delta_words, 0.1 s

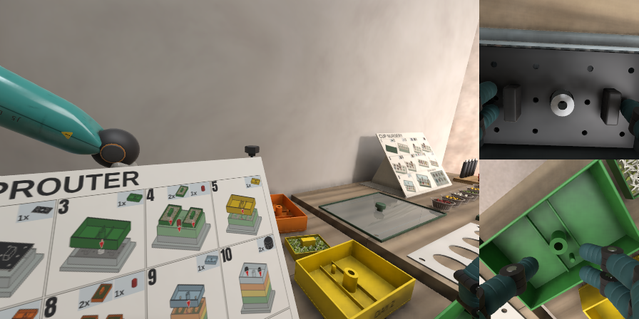R 320 221 136, 0 100 1, -98 0 19, 37, tips 0 -28 146, 12 26 147, -12 26 147. L -238 270 319, -6 99 13, 89 -1 45, 113, tips 0 66 146, 12 -64 147, -12 -64 147. Base. Camera 313, 0 20 98, 100 0 0

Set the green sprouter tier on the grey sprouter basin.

R down 6 near 1 open 1t500500500i500500500m500500500 L up 10 open 1t500501500i500500500m500500500 B500500500
